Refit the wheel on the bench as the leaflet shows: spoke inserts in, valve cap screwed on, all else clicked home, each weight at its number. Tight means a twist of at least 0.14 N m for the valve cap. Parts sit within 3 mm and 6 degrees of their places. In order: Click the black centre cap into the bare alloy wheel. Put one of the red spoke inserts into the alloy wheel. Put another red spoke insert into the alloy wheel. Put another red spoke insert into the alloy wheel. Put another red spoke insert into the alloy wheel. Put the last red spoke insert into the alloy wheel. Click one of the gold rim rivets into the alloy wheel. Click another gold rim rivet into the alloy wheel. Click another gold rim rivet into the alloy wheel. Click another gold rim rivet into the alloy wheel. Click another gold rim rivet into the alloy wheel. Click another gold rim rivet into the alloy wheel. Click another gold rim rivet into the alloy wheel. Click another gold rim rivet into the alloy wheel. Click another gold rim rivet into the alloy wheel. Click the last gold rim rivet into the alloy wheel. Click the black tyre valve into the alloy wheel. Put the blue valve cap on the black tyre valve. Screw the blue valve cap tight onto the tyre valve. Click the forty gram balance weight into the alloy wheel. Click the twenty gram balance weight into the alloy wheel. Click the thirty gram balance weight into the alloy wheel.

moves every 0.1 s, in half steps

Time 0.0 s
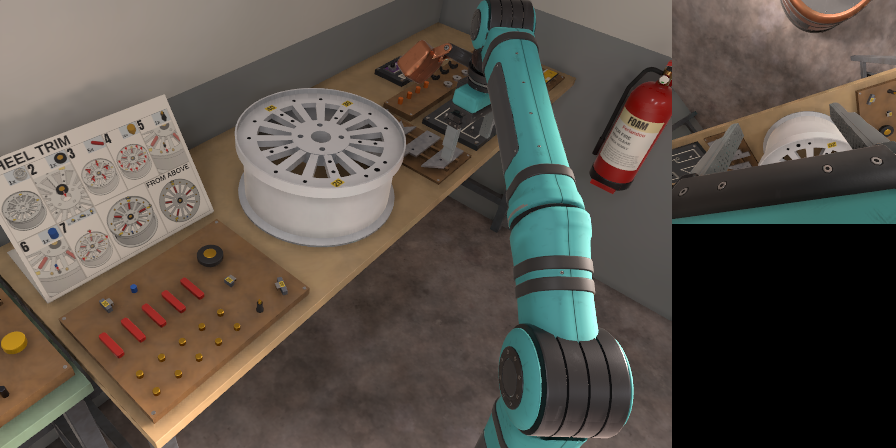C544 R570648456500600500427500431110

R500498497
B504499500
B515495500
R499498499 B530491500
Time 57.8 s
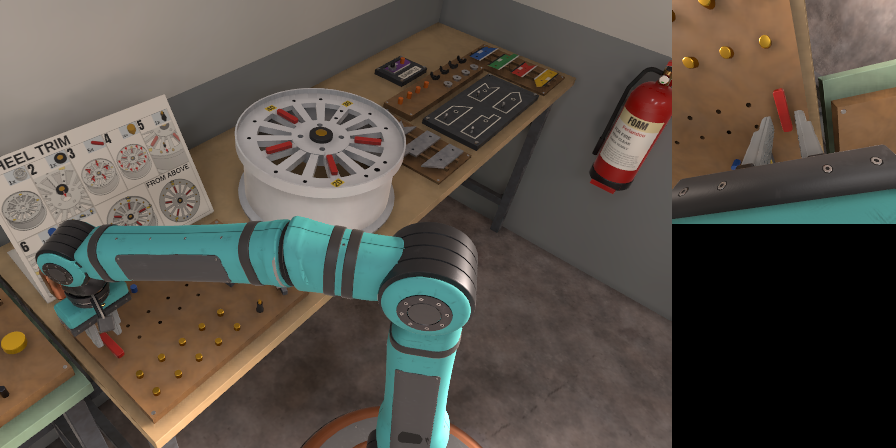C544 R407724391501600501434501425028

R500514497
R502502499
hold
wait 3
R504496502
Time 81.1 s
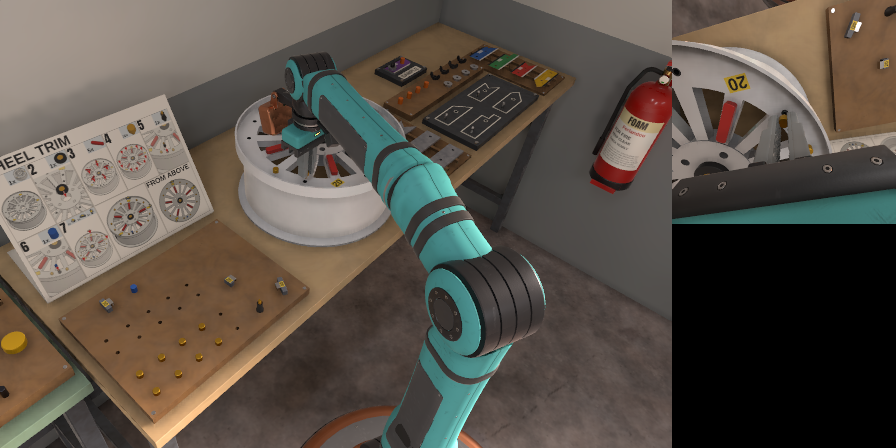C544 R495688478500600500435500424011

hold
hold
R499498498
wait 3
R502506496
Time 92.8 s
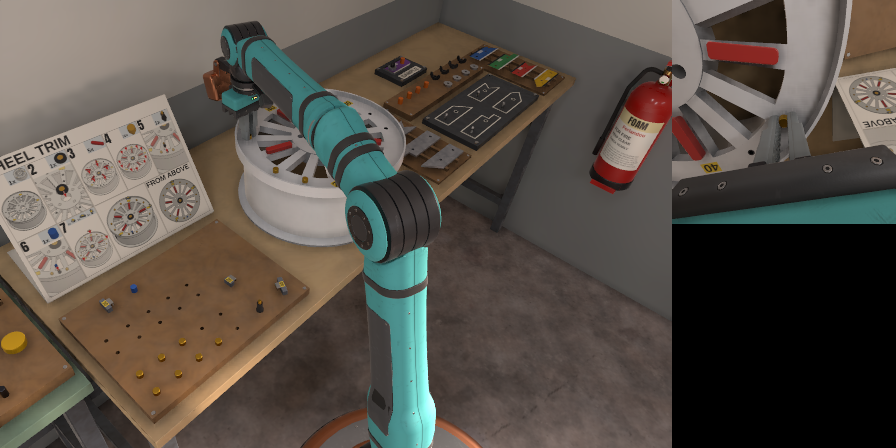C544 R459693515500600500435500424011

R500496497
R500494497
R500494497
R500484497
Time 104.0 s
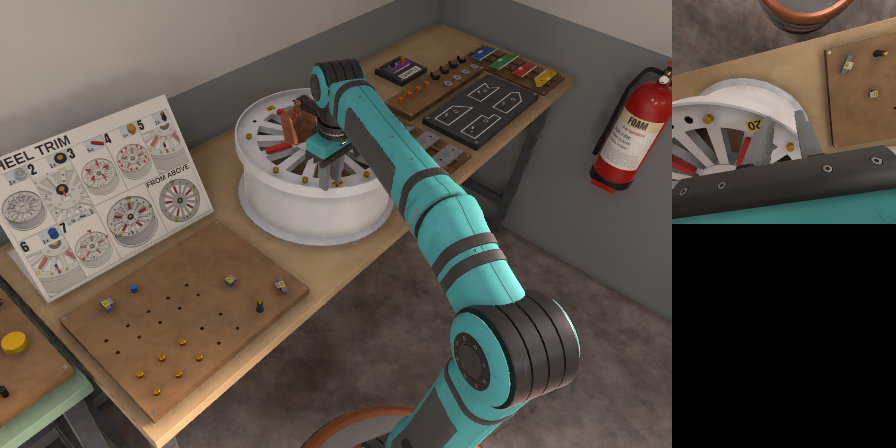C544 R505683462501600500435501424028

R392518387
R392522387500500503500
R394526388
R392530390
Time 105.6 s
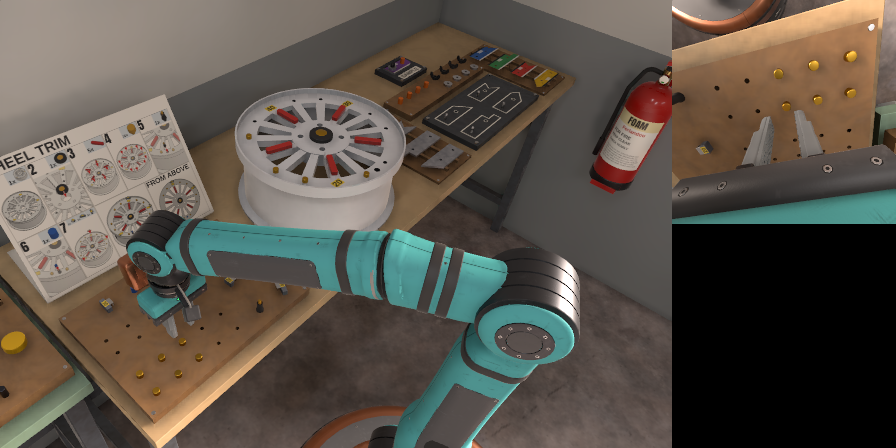C544 R440721395501600501435501424028

R496532495
R500512497
hold
hold
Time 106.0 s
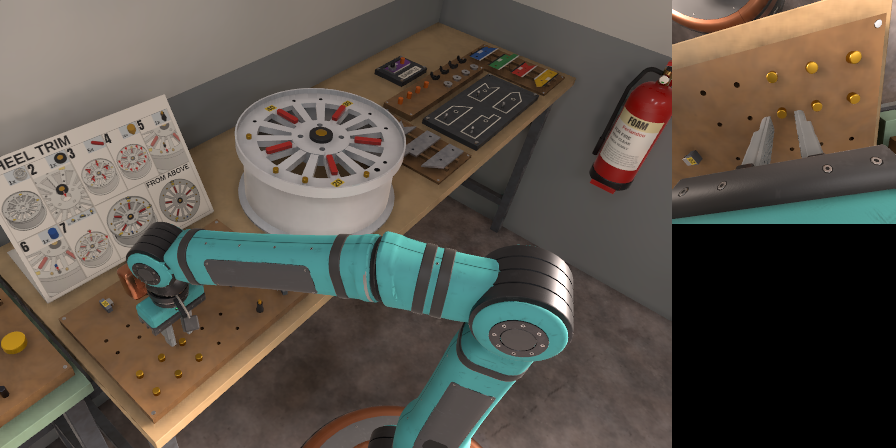C544 R439725395500600501435501424028

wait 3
R503498500
R504498502
hold
hold
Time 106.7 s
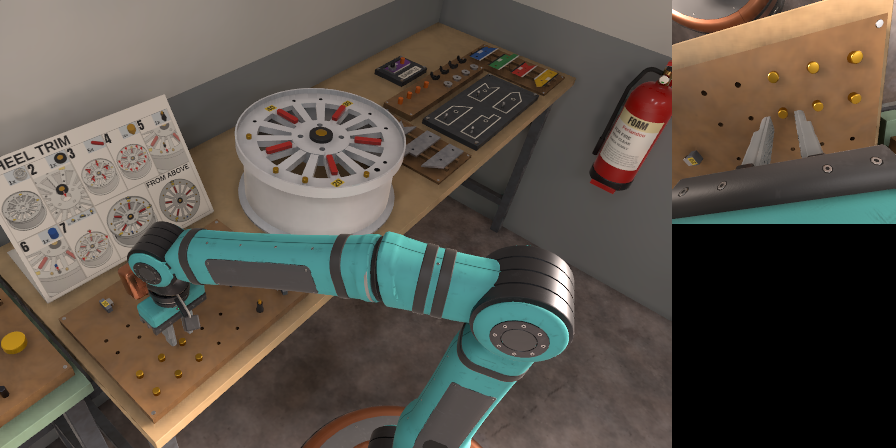C544 R439725395500600500435501424028

hold
R503512500
R504526502
R504532502
R503524500
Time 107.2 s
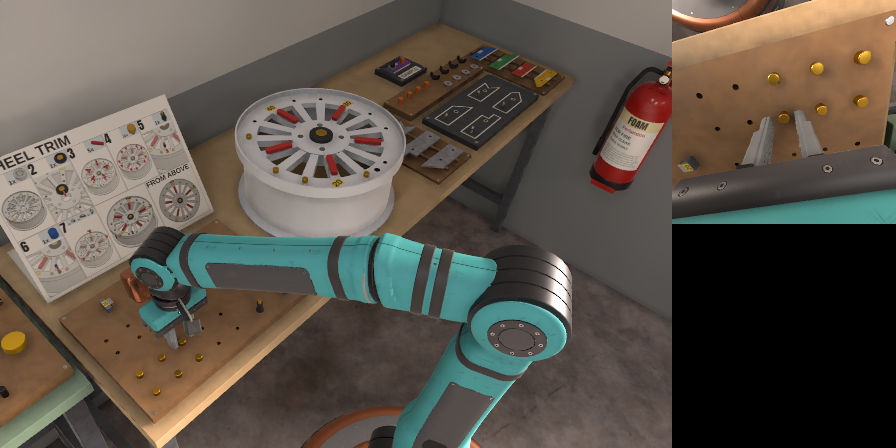C544 R439729395500600500435501424028

R503512500
R502504499500500500472
hold
hold
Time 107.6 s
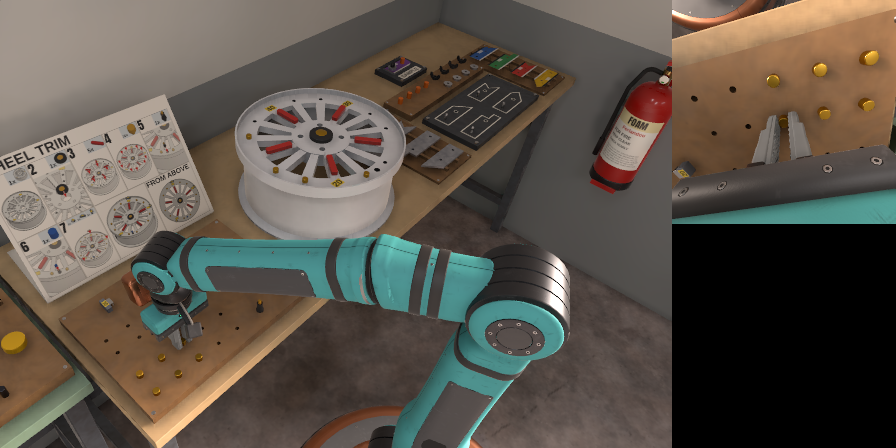C544 R439731395500600500435501424012

hold
R503496500
R503486500
R503472503
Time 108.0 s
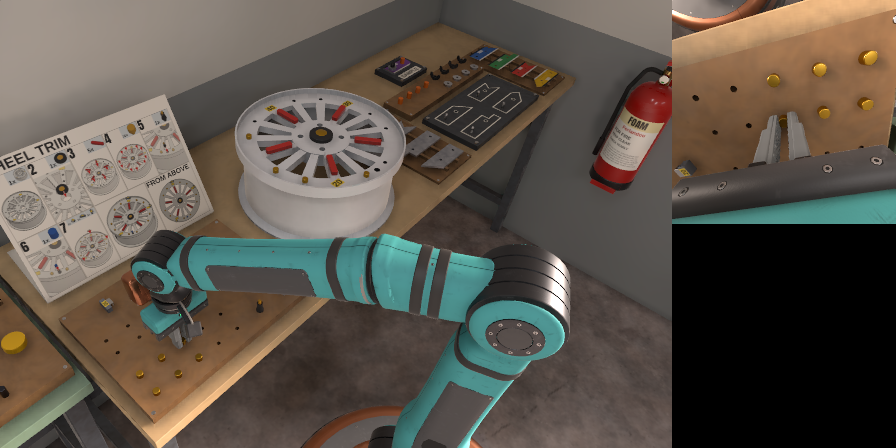C544 R440729395500600500435501424011

R503452516
R507438533
R512422566
R517416593
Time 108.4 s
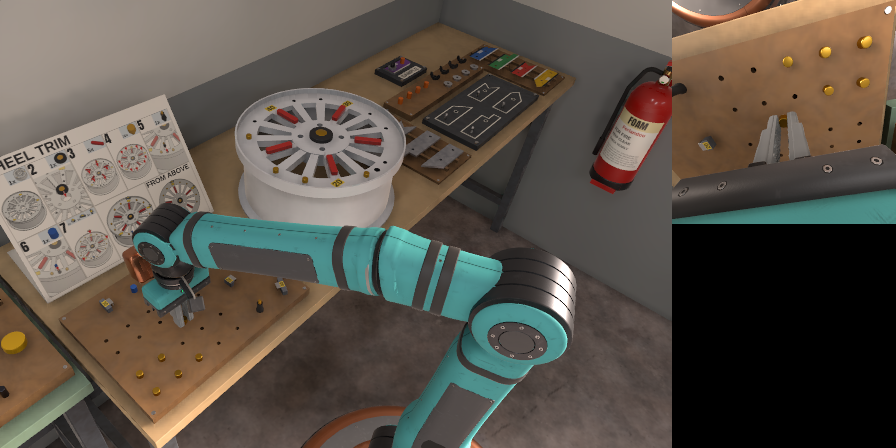C544 R441718403500600500435500424011

R519416618
R522420626
R523424634
R524428638
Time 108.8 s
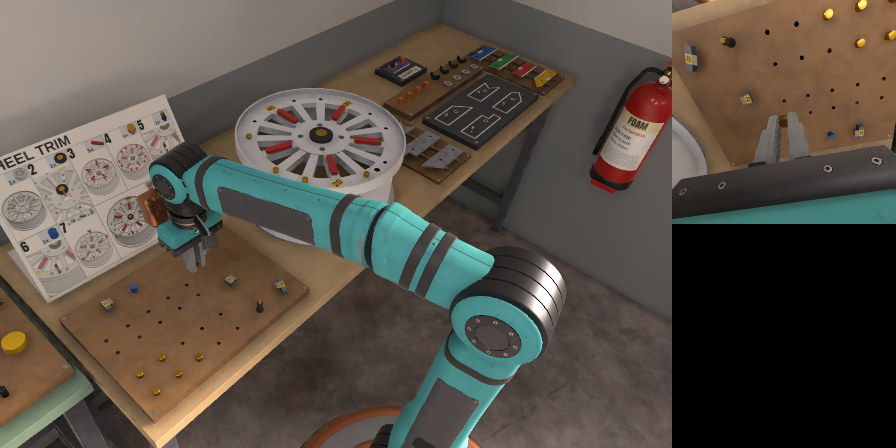C544 R444704426500600500435500424011

R525432639
R523436641
R523438641
R523442644
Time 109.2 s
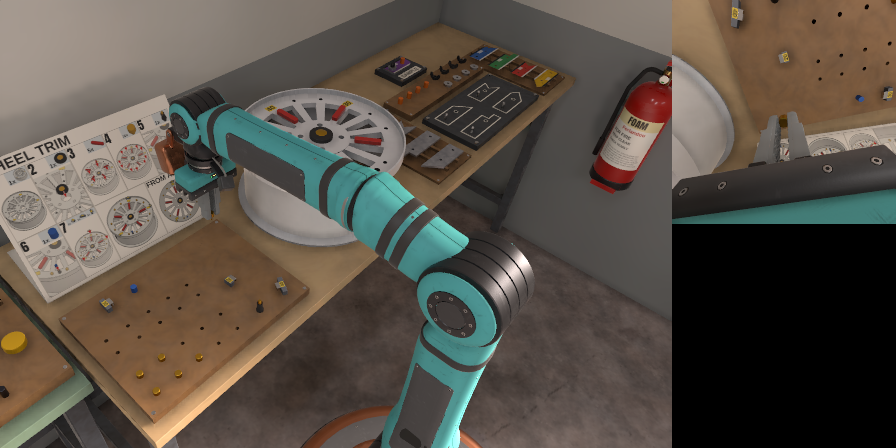C544 R448693451500600500435500424011

R525444645
R524448645
R526452647
R524456648
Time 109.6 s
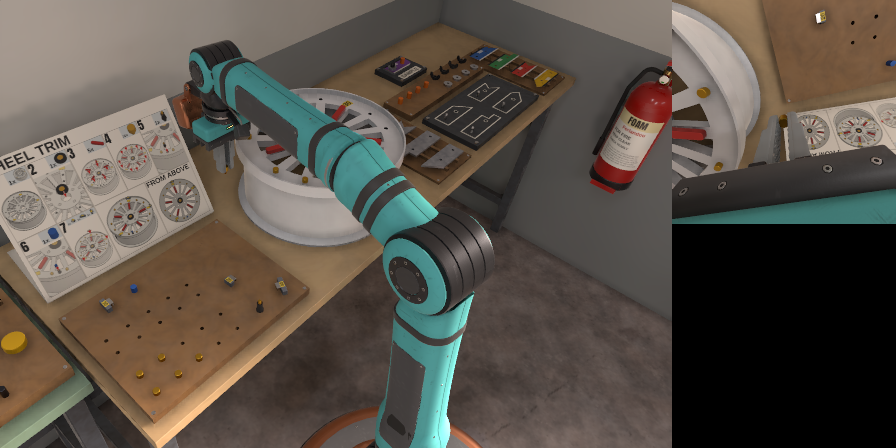C544 R452683477500600500435500424011

R523460649
R523464649
R524472651
R524480651
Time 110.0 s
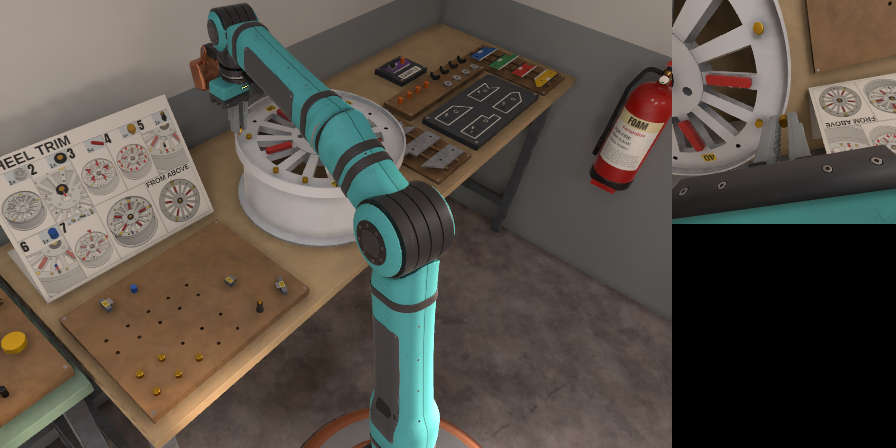C544 R456677504500600500435500424011

R524494648
R522510639
R518530616
R515546588
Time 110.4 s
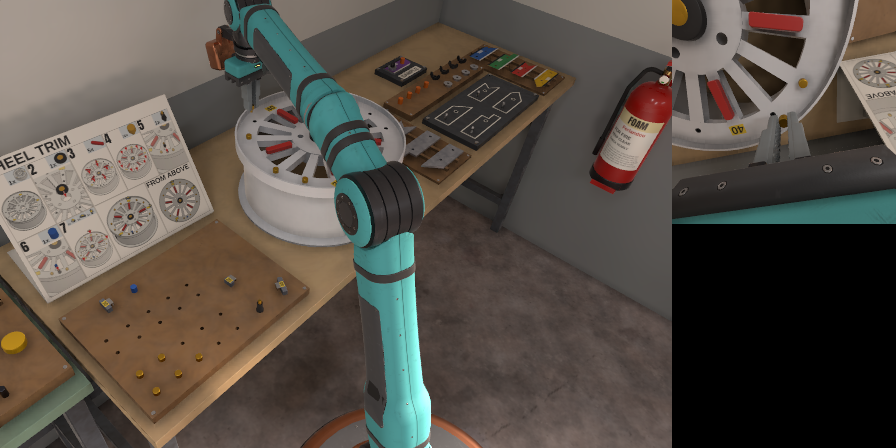C544 R460680528500600500435500424011

R507550552
R505544525
R500528506
hold
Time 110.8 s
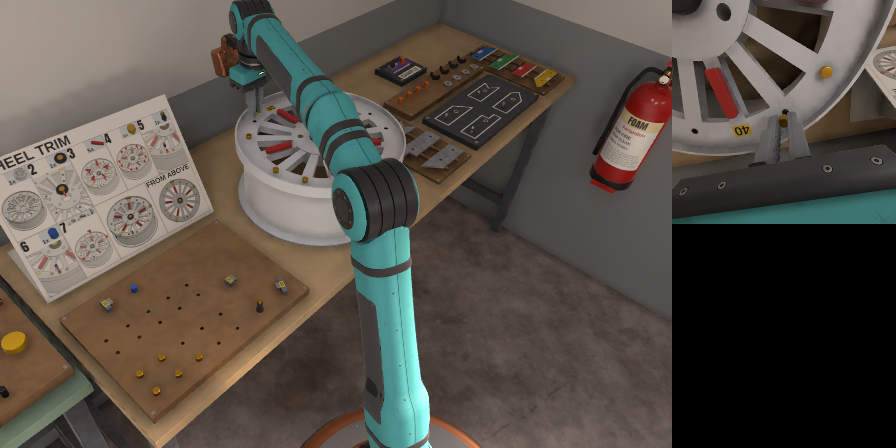C544 R461688533500600500435500424011

R499502498
hold
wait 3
R499496496
R498496494
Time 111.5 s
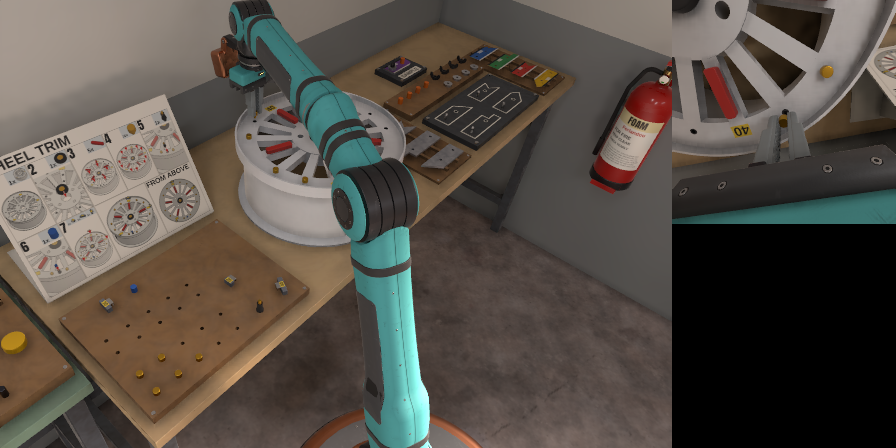C544 R461688533500600500435500424011

hold
hold
hold
R500506497
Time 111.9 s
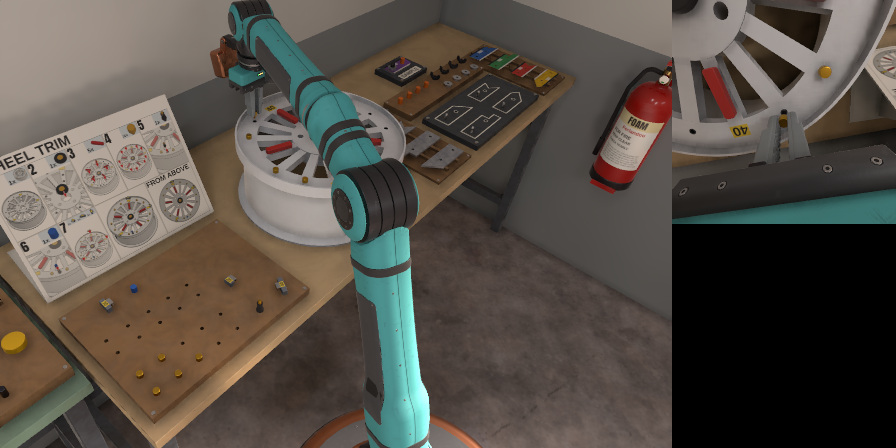C544 R461688533500600500435500424011

R500514497
R500522497
R500526497
R500526497
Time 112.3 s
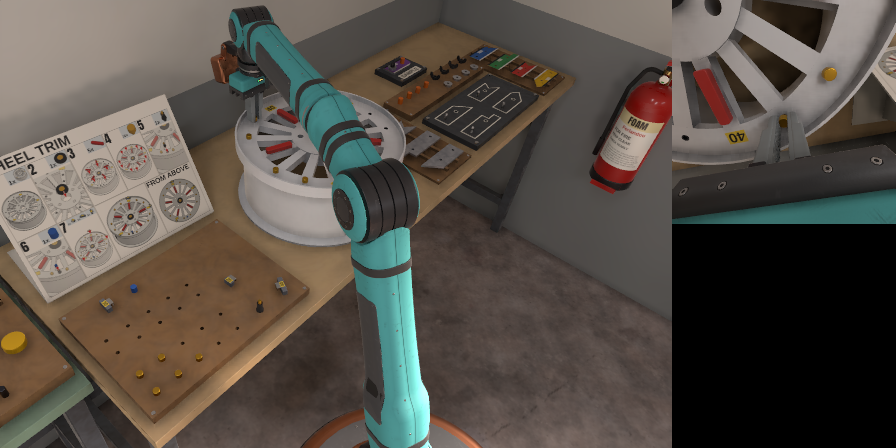C544 R461692533500600500435500424011

R499522496
R500518497
hold
R500512497
R500504497
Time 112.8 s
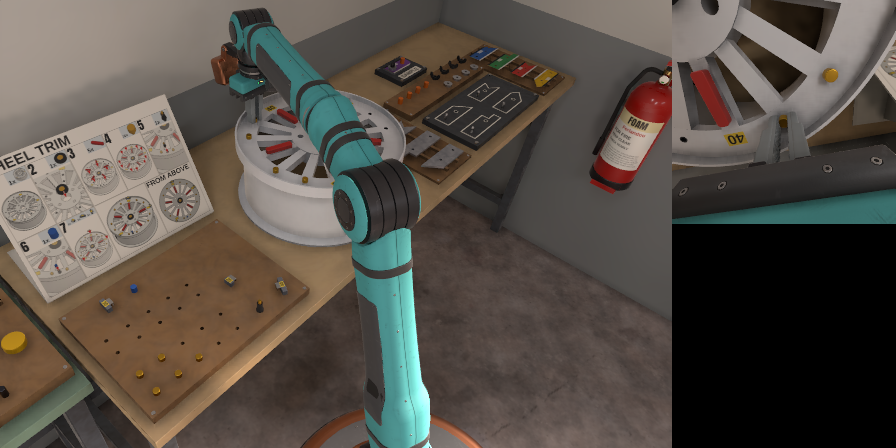C544 R461693533500600501435501424011

R500498497
R500492497
R500490497
hold
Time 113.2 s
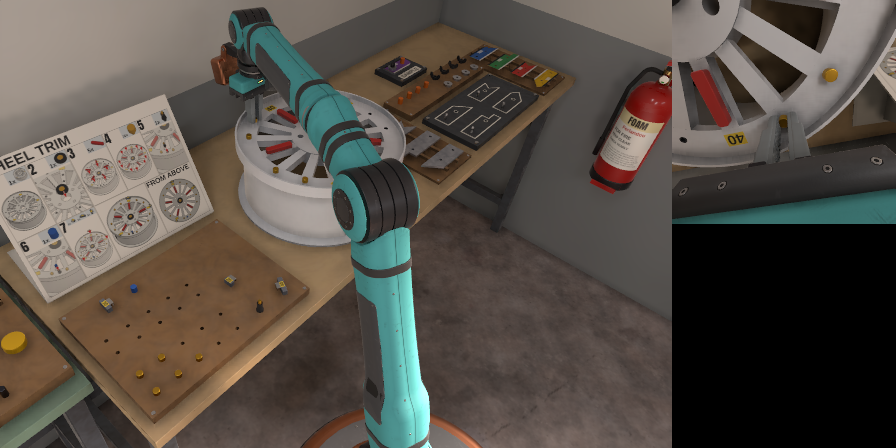C544 R461693533500600500435500424011

hold
R500492497501500502517
R500494497
R500494497500500500500
R499496498
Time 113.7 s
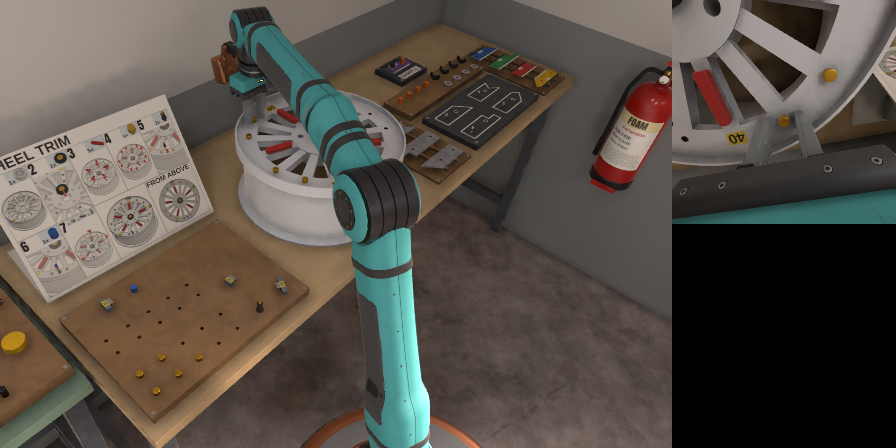C544 R461692533500600500435500424028

R499486498
R499474493
R498460473
R497452447
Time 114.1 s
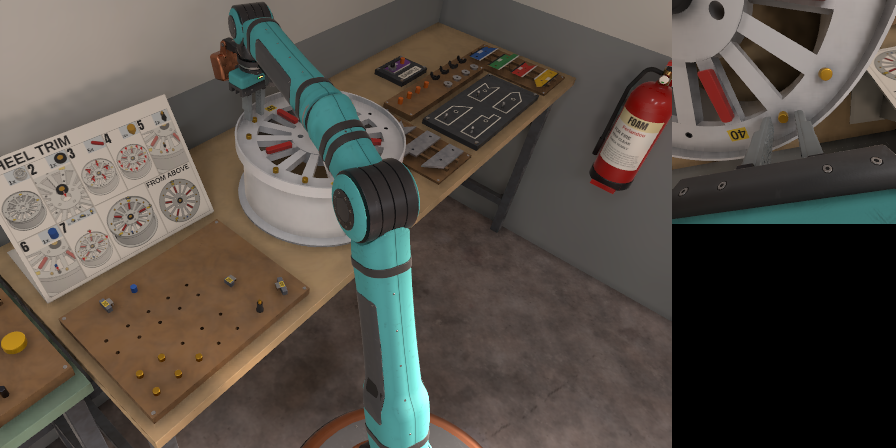C544 R461689532500600500435500424028

R493456406
R491466373
R487480350
R486490343
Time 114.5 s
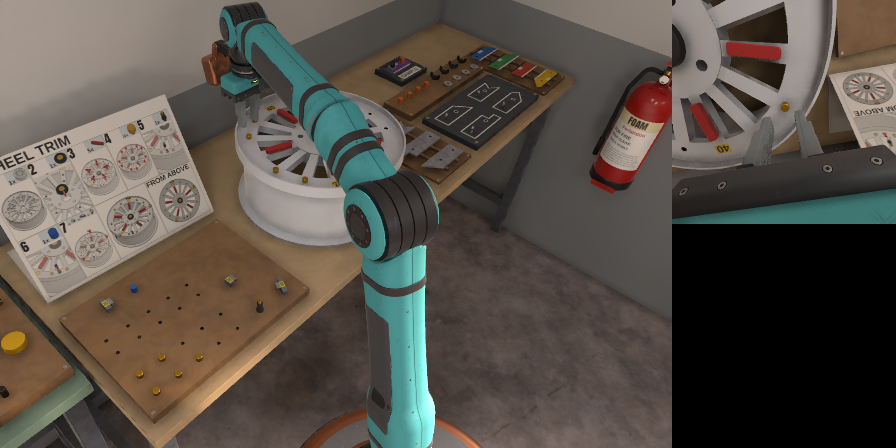C544 R459683512500600500435500424028

R487500340
R488508342
R488512342
R488516342
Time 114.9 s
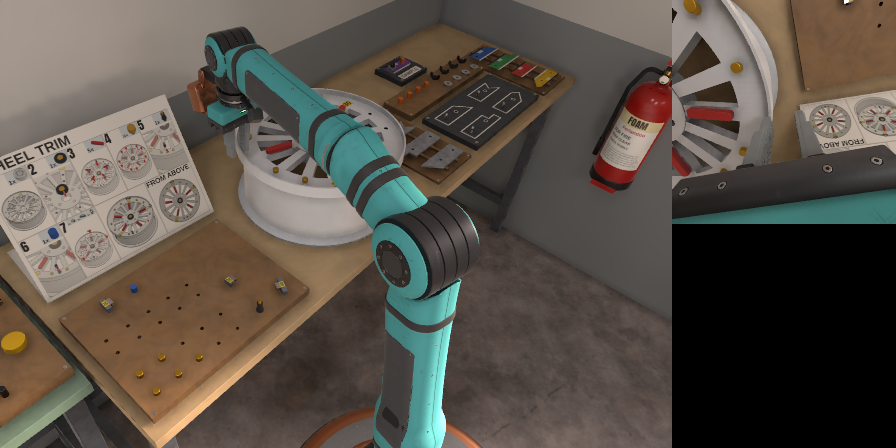C544 R457684484500600501435501424028

R488518342
R488522342
R489526343
R488530344
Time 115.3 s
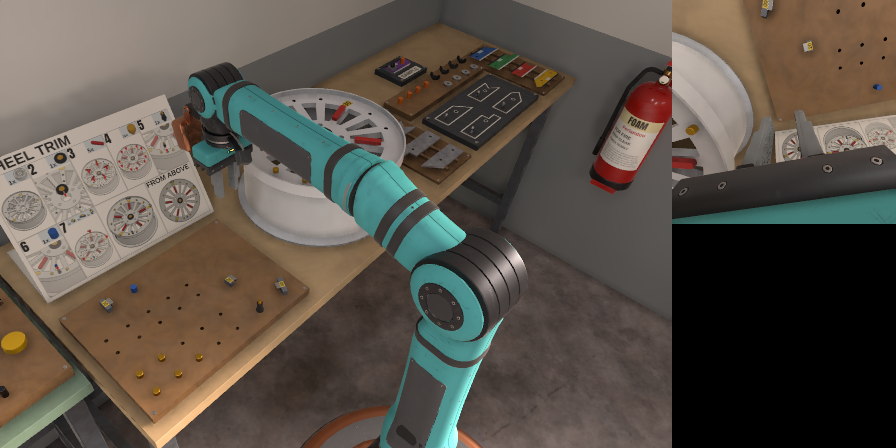C544 R454688456501600501435501424028

R489534346
R489536346
R488542347
R489546349
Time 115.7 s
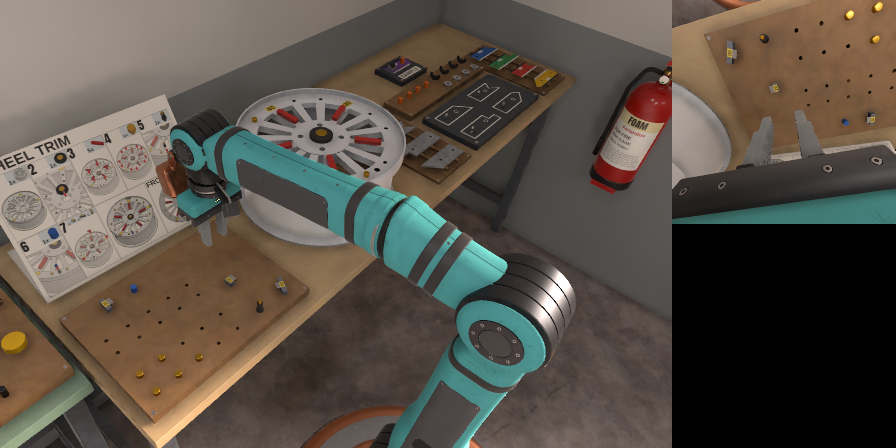C544 R452695428501600501435501424028

R489554352
R490562356
R491572363
R490580374
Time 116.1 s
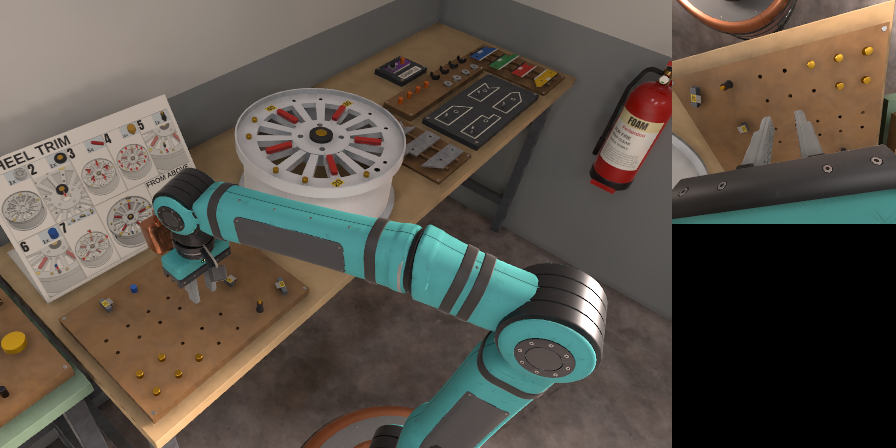C544 R450706402501600501435501424028

R491582400
R493578427
R498568457
R499552477
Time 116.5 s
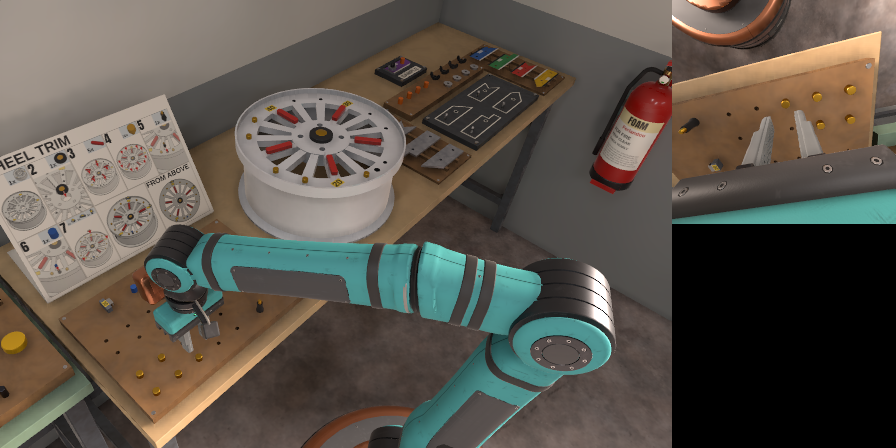C544 R449720388501600501435501424028

R499532490
hold
hold
hold
hold
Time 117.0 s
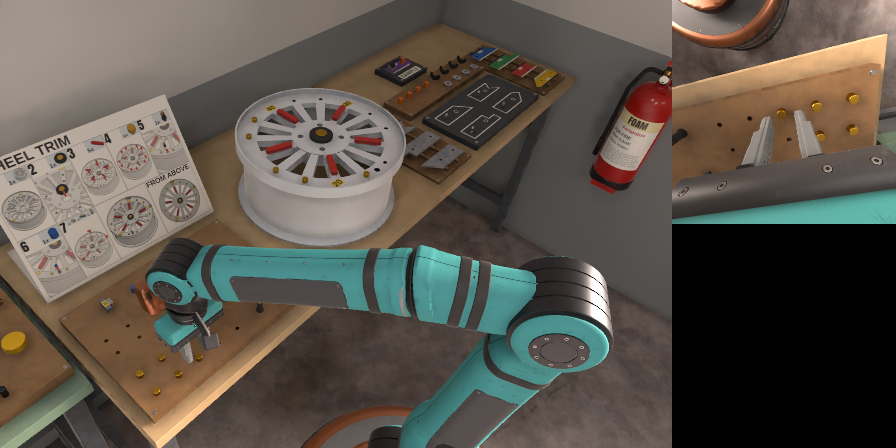C544 R448725386500600500435500424028

hold
R503498500
R504498502
hold
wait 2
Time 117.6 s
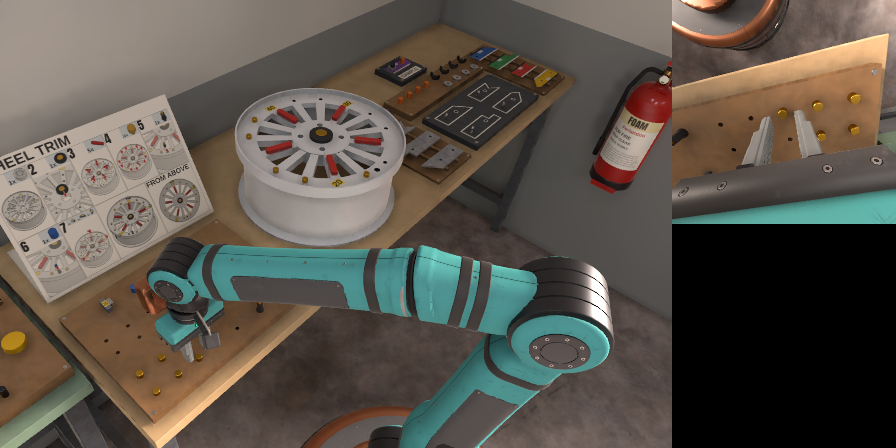C544 R449725387500600500435500424028

R503514500
R503526503
R503532503
R501524502
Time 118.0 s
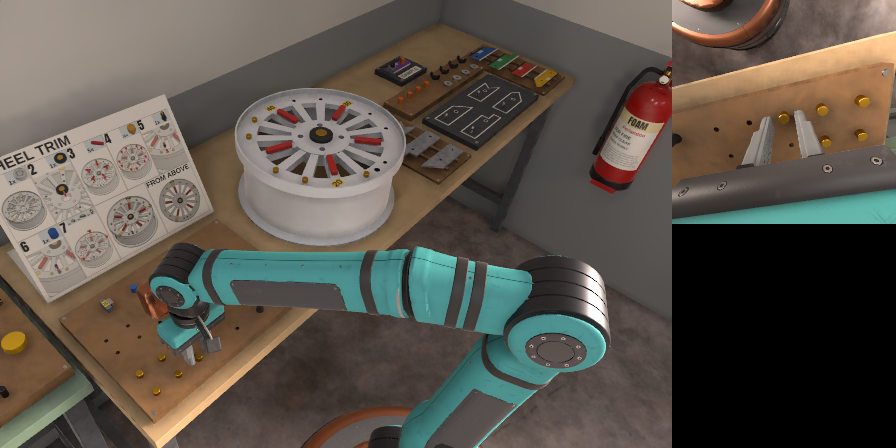C544 R449729387500600500435500424028

R502514499
R503504497500500500472
hold
R503498500
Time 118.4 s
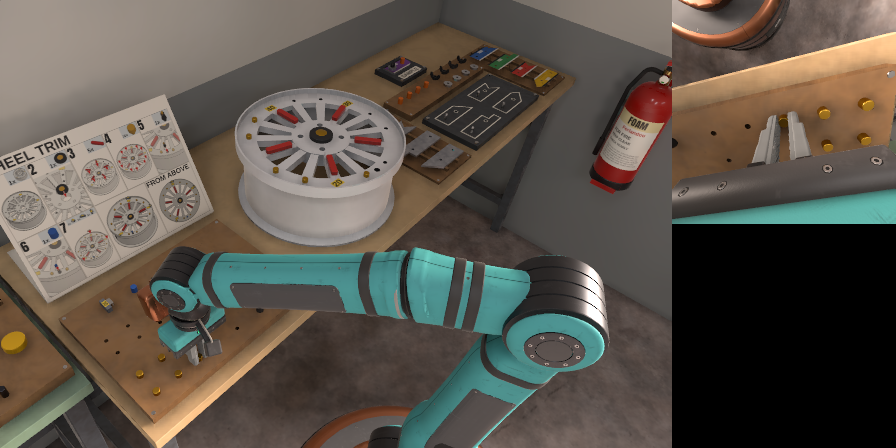C544 R449731387501600500435500424012

hold
R502496499
R502486499
R503472500
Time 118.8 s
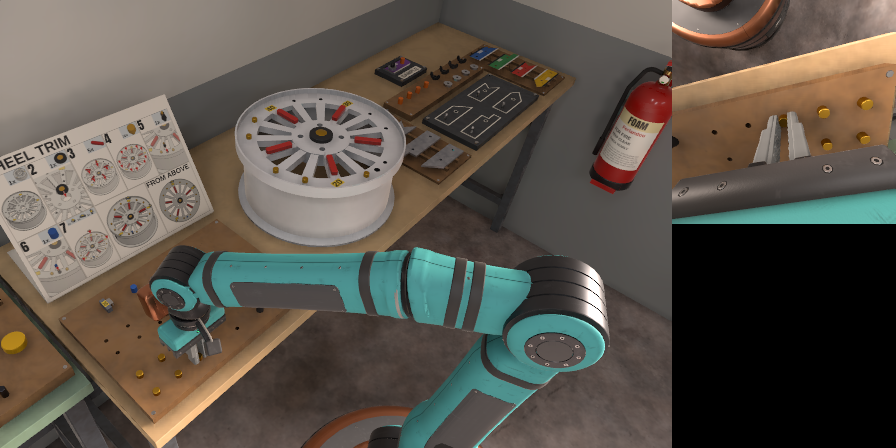C544 R449729387501600500435500424011

R513452512
R525436529
R547422555
R565416579
